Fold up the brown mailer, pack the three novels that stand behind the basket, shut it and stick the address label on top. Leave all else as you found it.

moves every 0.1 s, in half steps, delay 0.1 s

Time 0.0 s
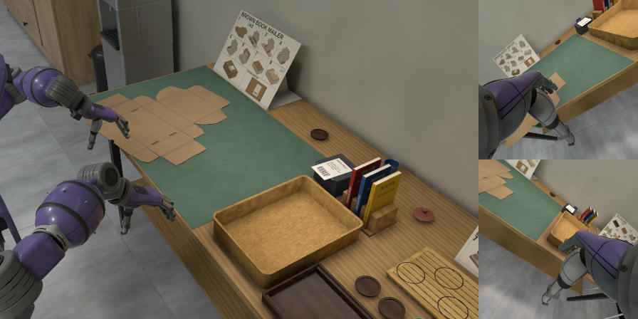C538 R452728475500600500582500558096t515488623i521606624m504606625r487607622e406686390 L410730563500600500418500442096t515512623i521394624m504394625r487393622e333703595

hold
R500496500 L500496500
R500486500e498486499 L500486500e509508500
R498472499e496472498 L498470499e512508497
R498458499e496458500 L498458499e514498494
R498450499e493452501 L498450499e513486491
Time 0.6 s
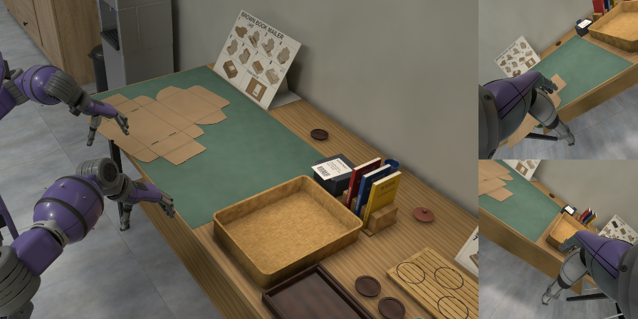C538 R452724475500600500582500558096t515488623i521606624m504606625r487607622e406683390 L410725563500600500418500442096t515512623i521394624m504394625r487393622e335704595

R500448500501500498500e493452501 L500450500e511482490
R500456500e496456500 L500456500501500498500e508478493
R502458501e497456501 L502460501e505476494
R500456500e497454501 L501458498e506472492
R500456500e496452500 L500456500e506470492
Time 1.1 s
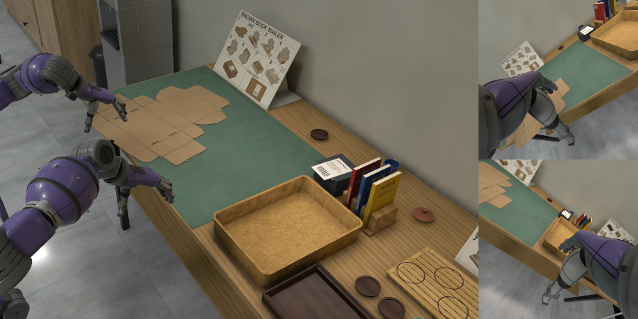C538 R452712475501600500582499558096t515488623i521606624m504606625r487607622e404671390 L410713563501600500418501442096t515512623i521394624m504394625r487393622e337699593

R500456500e496452500 L500454500e506470492
R500458500e496452503 L500458500e506470492
R500454500e495452502 L500456500e506470492
R500456500e495454502 L500456500e506470492
R500460500e497456501 L500458500e504472491
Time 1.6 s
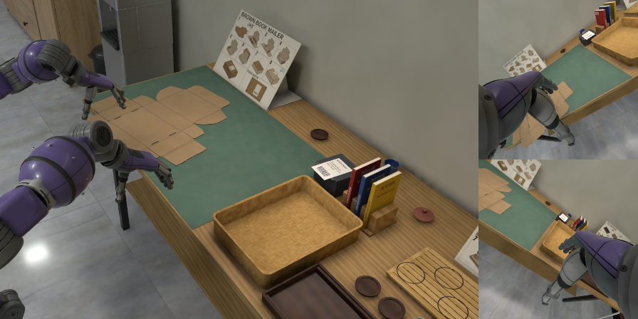C538 R452700475501600500582499558096t515488623i521606624m504606625r487607622e403659390 L410701563501600500418501442096t515512623i521394624m504394625r487393622e338691591

R500460500e497454501 L500460500e504474491
R502458501e497450501 L502458501e505472489
R502466501e497452501 L500468500e503478488
R502478501e499460502 L502480501499500502500e503488490
R500492500499500502500e502478501 Le507504490
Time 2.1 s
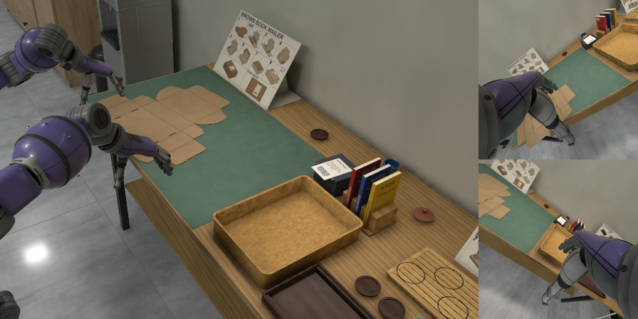C538 R452690475501600500582499558096t515488623i521606624m504606625r487607622e402647391 L410691563501600500418501442096t515512623i521394624m504394625r487393622e339684589

R500500500 L502500501
L500502500
hold
hold
hold
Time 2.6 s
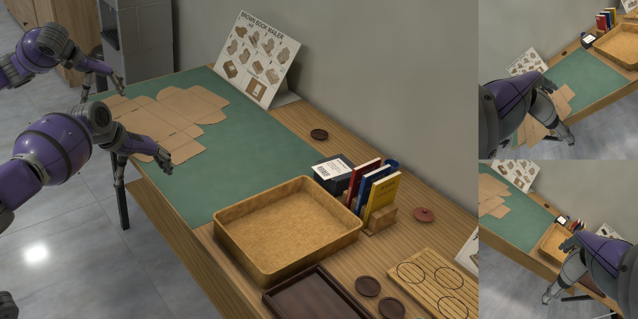C538 R452690475500600500582500558096t515488623i521606624m504606625r487607622e403644391 L410691563500600500418500442096t515512623i521394624m504394625r487393622e340685587

Lt511493502i500495498m500498500
Lt543468499i502485493m500490498r499495498
Lt559437483i504470481m500476494r498486495
Lt545415463i505471479m500462483r496472485
Lt501413453i504476479m500465480r496470480
Lt484444466i502489488m500483488
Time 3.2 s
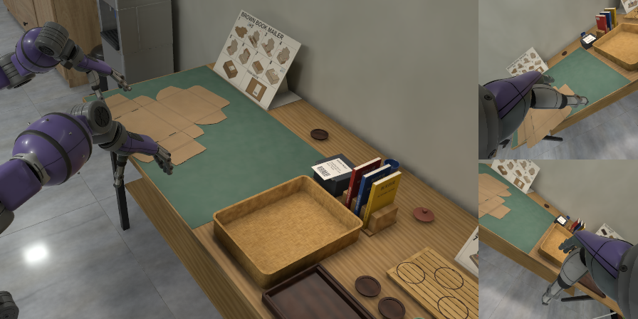C538 R452690475500600500582500558096t515488623i521606624m504606625r487607622e403644391 L410691563500600500418500442072t576455609i525368609m504369619r485378616e340685587

Lt480474485i501495494m501491491r499490490
Lt489492497i500500499r499495495
hold
L499500502t496498500i500500499m500499499
L496504503497500501500t498499499i501496495
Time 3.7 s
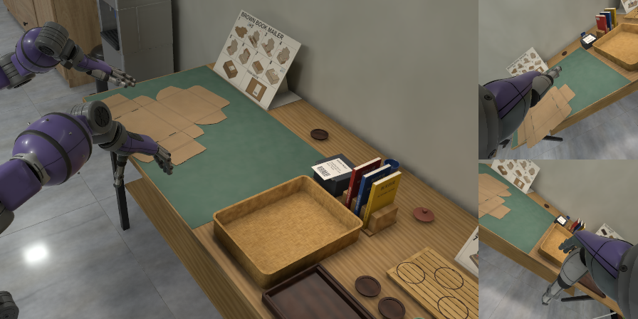C538 R452690475500600500582500558096t515488623i521606624m504606625r487607622e403644391 L410691563500600500418500442029t558397575i526361602m505346602r482355597e340685587

L492508507495500502500e497516501
L489514514490502502500e489528504
L485518522488502503500e484536506
L477524529484502501500i500497496e474542508
L470530534481502502500e467550509
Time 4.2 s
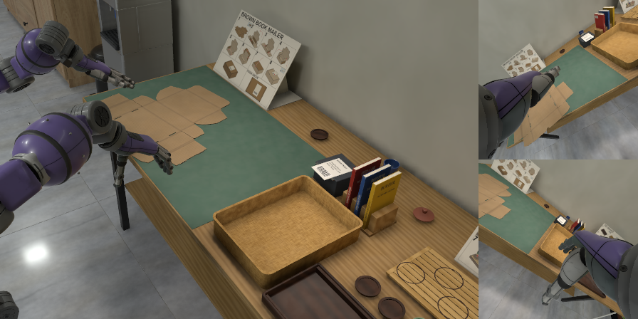C538 R452690475500600500582500558096t515488623i521606624m504606625r487607622e402644391 L408693565499600495418496443028t556396574i527360601m505346602r482355597e338690588

L465534541479502501500e461554508
L457540548479500503500e454558507
L447544554479500503500e446564505
L438548559479500501500e437564501
L428552563479498501500e428564497
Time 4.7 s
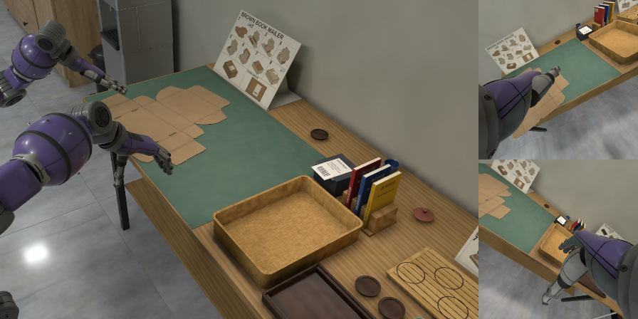C538 R452690475500600500582500558096t515488623i521606624m504606625r487607622e402644391 L398703576497597476417484446029t556396574i526360601m505346602r482355597e327704590

L417554567482496500500e420560495
L406556570484494501500e413556492
L396552568487494500500e409548487
L387546565490494502500e406538484
L379542562496494503500e402528482
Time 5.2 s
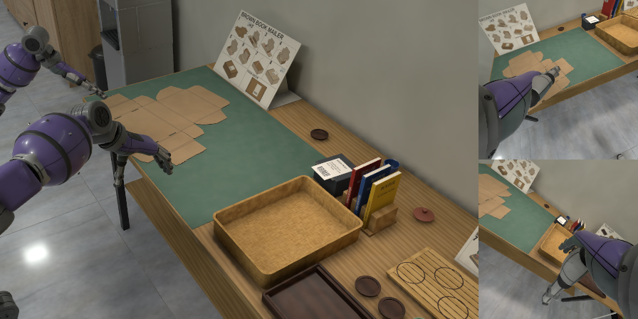C538 R452690475500600500582500558096t515488623i521606624m504606625r487607622e402644391 L376716593499592460419476447029t556396574i526360601m505346602r482355597e306720588

L375534557500494504500e400518481
L373524552504494506500
L376512545505496507500
L377504539510498507500e408486478
L385494531514500509500e412476480
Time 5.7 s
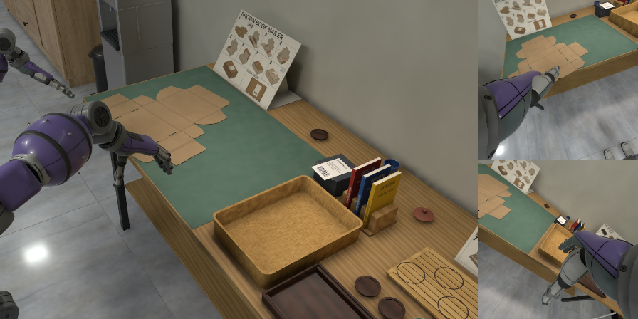C538 R452690475500600500582500558096t515488623i521606624m504606625r487607622e402644391 L344724607498592460422474442029t556396574i526360601m505346602r482355597e281724583

L396486523513504511500e422470482
L408482516512508512500e434464486
L422480509512510512500e443464486
L434476504513512511500e451464487
L444474502513512511500e458464491
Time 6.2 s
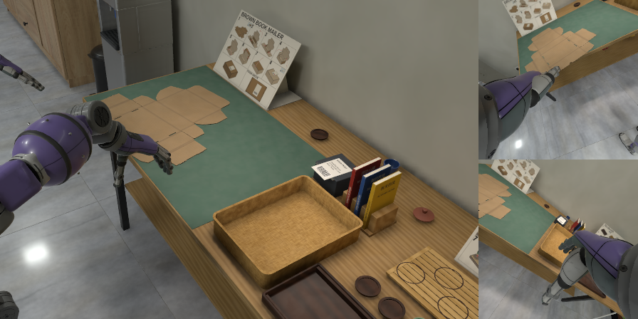C538 R452690475500600500582500558096t515488623i521606624m504606625r487607622e402644391 L318721613490595471422474443029t556396574i526359601m505346602r482355597e262717578

L453474502511512510500e467462495
L463474502509512509500e471466495
L471476501507512508500e476470495
L478480500505510507500e483474498
L485484499505508507500e489480499
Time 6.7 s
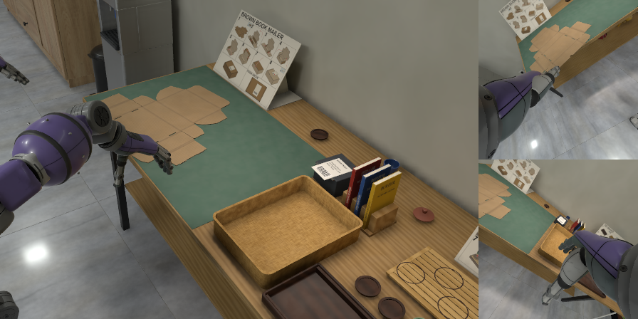C538 R452690475500600500582500558096t515488623i521606624m504606625r487607622e402644391 L306714614480596482418474449029t556396574i526359601m505346602r482355597e253709576

L489488499505506504500e492488498
L494492499e494490499
hold
hold
hold
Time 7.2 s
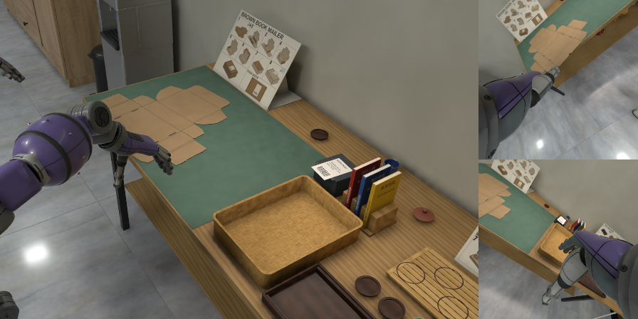C538 R452690475500600500582500558096t515488623i521606624m504606625r487607622e403644391 L303712614476596486417473452029t556396574i526359601m505346602r482355597e251706576

hold
Rt502501500i500502499
Rt527518502i501506497m500506499r500502499
Rt554548492i503523487m500519496r499511496
Rt557576473i505533478m500534487r497525488
Rt526589455i505533474m500534484r496529483
Rt489573458i503522480m501526482r497520487
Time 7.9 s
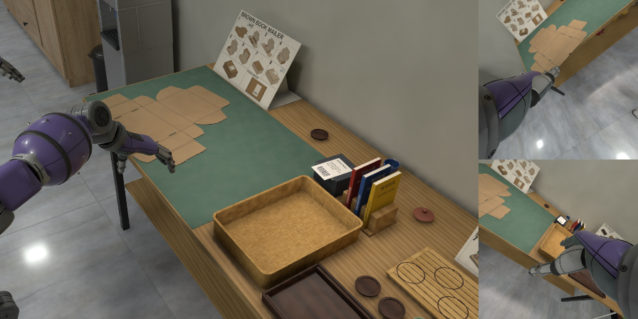C538 R452690475500600500582500558079t569530617i524623616m504626621r486619617e402644391 L303712614476596486417473452029t556396574i526359601m505346602r482355597e251706576

Ri501509490r498510492
Ri501504495m500507493r499508492
Rt491505498i500502497m500503497r499506493
Ri500501499
R502500496
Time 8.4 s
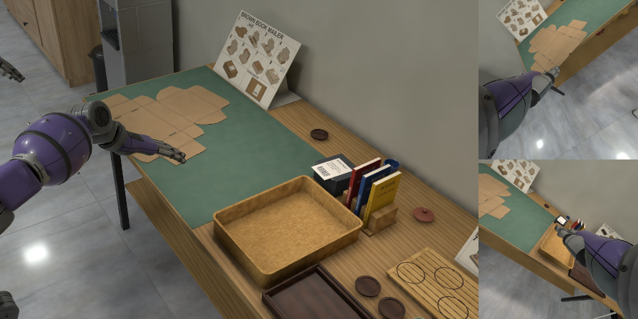C538 R452690475500600500582500558031t559602575i527643598m504653602r483642601e402644391 L303712614476596486417473452029t556396574i526359600m505346602r482355597e251706576

R507500490
R512502484503502499500
R516506476506502501500
R519508469506502501500
R524514465505502503500
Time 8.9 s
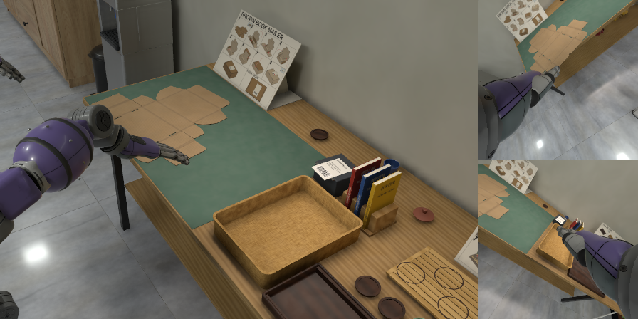C538 R454690472500600502582499557030t555604575i527643597m504653602r482645597e402648388 L303712614476596486417473452029t556396574i526359600m505346602r482355597e251706576

R525520466507500503500
R525526466509498504500
R525534467509496504500
R525544476508494506500
R520554490510490507500
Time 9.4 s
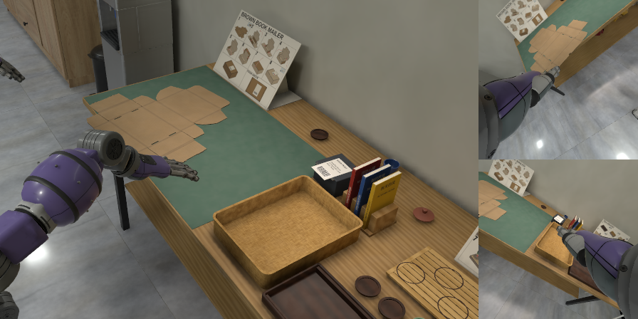C538 R460696463497599510582497557030t555604575i527643597m504653602r482645597e404666382 L303712614477596486417473452029t556396574i526359600m505346602r482355597e251706576

R516560503510486507500e521602508
R511566523510482507500e524606520
R504566542508476506500e530598539
R497566567508470506500e537604558
R489562588507464503500e541600575
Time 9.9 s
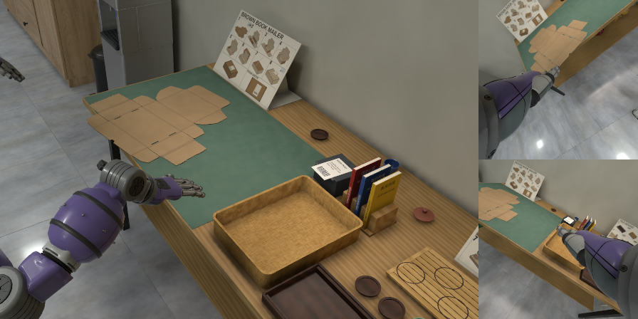C538 R463711466489598517573496568030t555604575i527643597m504653602r482645597e410691385 L303711614477596486417473452029t556396574i526359600m505346602r482355597e251706576

R479550608506460501500e543586591
R468542627506454496500e542576607
R457528641506448492500e540560619
R444514648503446488500e538544629
R432500656501448489500e533528638
